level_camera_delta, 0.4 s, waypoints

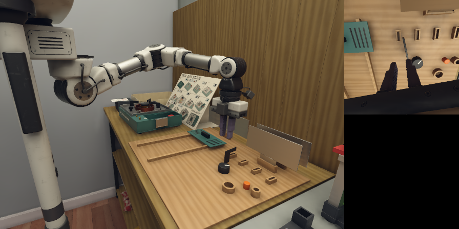R 190 252 603, 0 100 0, 59 0 -81, 19. Base. Camera 1217, 0 29 96, 100 -1 0

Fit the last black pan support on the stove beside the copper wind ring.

R507528487500502499500 B500500500
